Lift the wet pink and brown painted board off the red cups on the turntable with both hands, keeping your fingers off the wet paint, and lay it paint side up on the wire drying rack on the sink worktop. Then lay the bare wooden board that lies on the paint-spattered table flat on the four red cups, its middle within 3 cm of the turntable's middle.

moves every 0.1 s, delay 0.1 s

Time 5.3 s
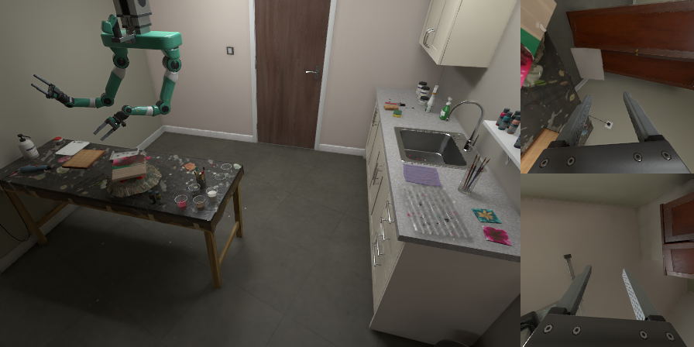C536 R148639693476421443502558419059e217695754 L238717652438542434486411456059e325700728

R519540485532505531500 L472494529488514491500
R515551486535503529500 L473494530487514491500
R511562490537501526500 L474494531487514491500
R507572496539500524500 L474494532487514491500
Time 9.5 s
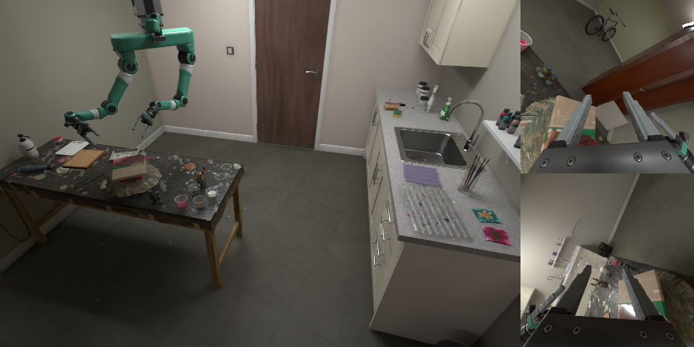C536 R253710626578535447449584481059e245689702 L307710647476535409449416481059e351699756

hold
B500500500
R500502500 L500502500
R500506500e500506500 L500506500e500506500
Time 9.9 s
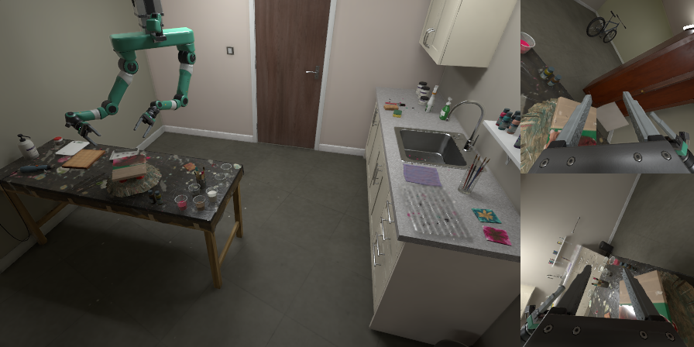C536 R254710626578535448450584480059e246689702 L309710647477535409449416481059e351699756

R500512500e500512500 L500512500e500512500
R500519500e500520500 L500519500e500520500
R500526500e500525500 L500526500e500525500
R500532500e500528500 L500532500e501528501
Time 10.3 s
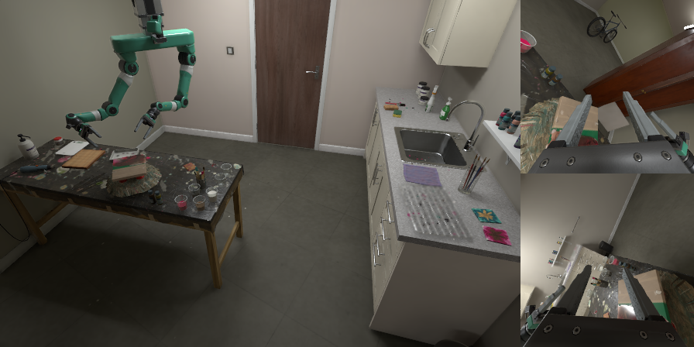C536 R254713626578535448450584480059e246692702 L309713647477535409449416480059e351702756

R500533500e500528500 L500534500e501529501
R500531500e500528500 L500531500e501528501
R500529500e500528500 L500529500e500528500
R500529500e500528500 L500528500e500528500
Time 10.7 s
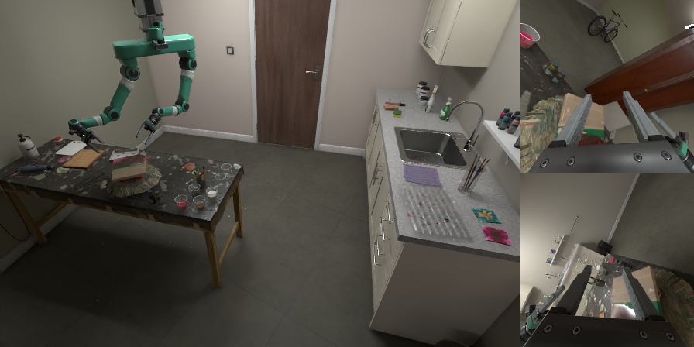C536 R254723626578534448450584480059e246701702 L309723647477535409449416481059e351711756

R500529500e500528500 L500529500e500528500
R500527500e500528500 L500527500e500528500
R500527500e500528500 L500528500e500528500
R500527500e500528500 L500528500e500528500
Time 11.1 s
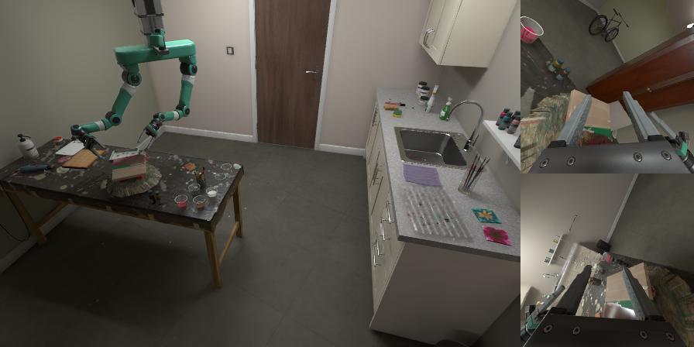C536 R254732626578535448450584480059e246710701 L309732647477535409449416480059e351720756

R500528500e500528500 L500528500e500528500
R500528500e500528500 L500528500e500528500
R500527500e500528500 L500527500e500528500
R500527500e500528500 L500527500e500528500
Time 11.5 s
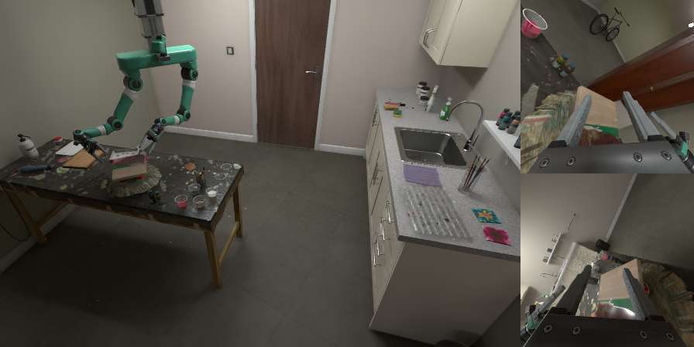C536 R254741626578535448450584480059e246719701 L309741647477535409449416481059e351729756

R500527500e500528500 L500527500e500528500
R500528500e500528500 L500527500e500528500
R500528500e500528500 L500527500e500528500
R500525500e500528500 L500524500e500528500
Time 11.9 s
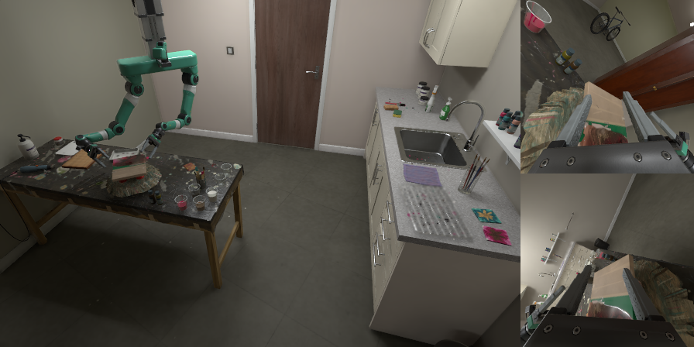C536 R254750626578535448450584480059e246728701 L309750647477535409449416481059e351738756

R500519500e500526500 L500519500e500525499
R500512500e500518500 L500512500e500517499
hold
hold
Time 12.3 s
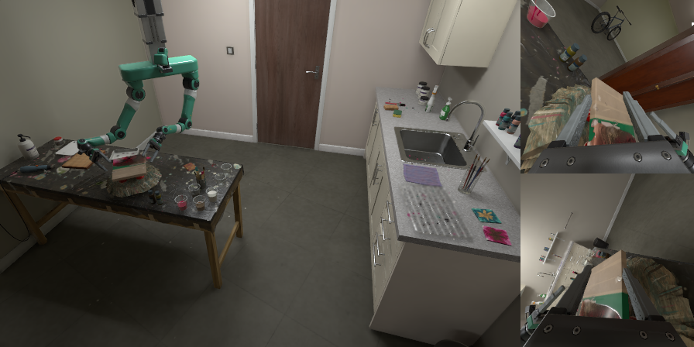C536 R254757626578535448450584480059e246736702 L309757647477535409449416480059e351746756

hold
R500502500 L500503500
R501510499 L498511498
R503519498 L496520494
R507528495500501500500 L493527487500501500500
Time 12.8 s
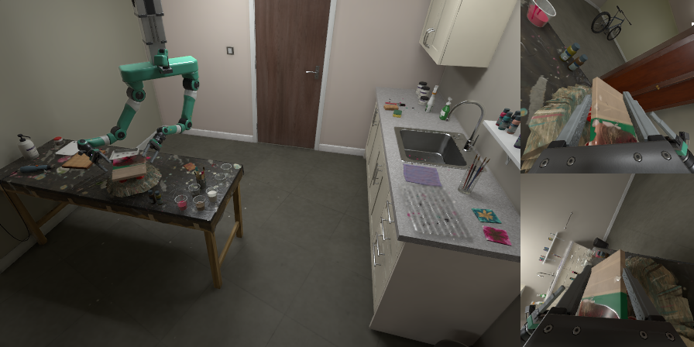C536 R254758626578535448450584480059e246737701 L309758647477535409449416480059e351746756

R512531491 L492530481500502500500
R517528487 L492527476
R520522485 L492523474
R519516486 L493516477
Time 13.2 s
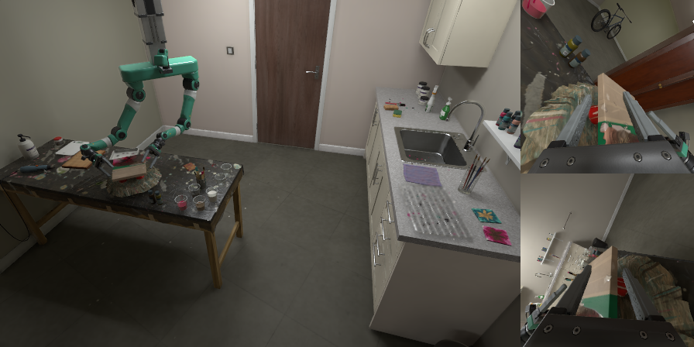C536 R258767623578534447450584481059e247737700 L306767641476535409449416481059e349744752

R515511489 L494511481
R510506493
hold
hold
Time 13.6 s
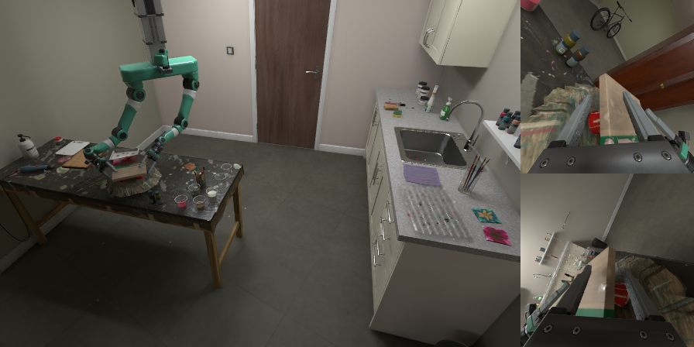C536 R263771619578534447450584481059e250737698 L304771635476535409449416481059e346739745

R500501500500501500460 L500500500500500500460
R499500500500501500460 L499500499500500500460
R500500500500501500460 L500500499500500500460
R500500500500500500460 L500500500500500500460
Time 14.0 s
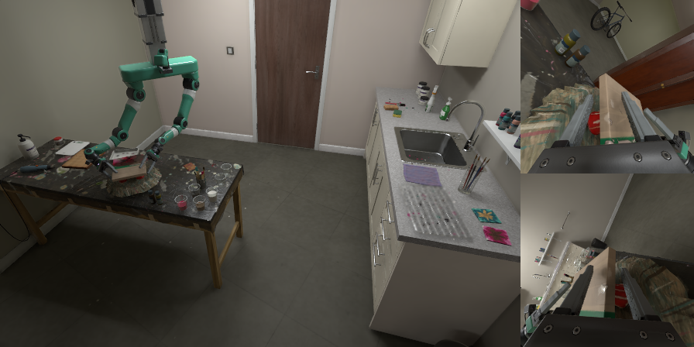C536 R264771619577534447449584481045e250737699 L304771634476535410449416481046e346739744

R500501500500500500469 L500501501500500500468
R500501501 L500501501
hold
hold
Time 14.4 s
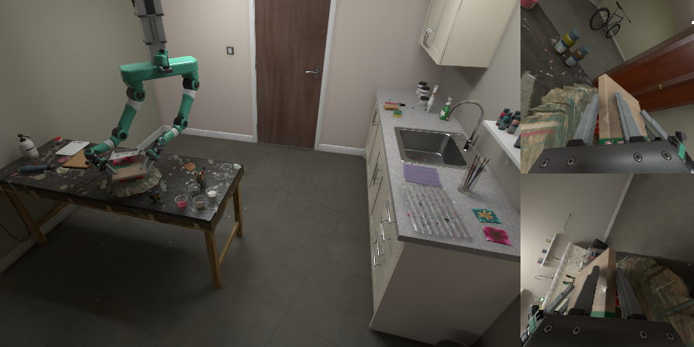C536 R264771619578533447451585482030e250737698 L304771634475533409451415482030e346739744

R500501500
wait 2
R499496500499500504500 L499496499
R497491501499501504500 L498491498502502497500
R493483502499504503500 L495483496501504497500
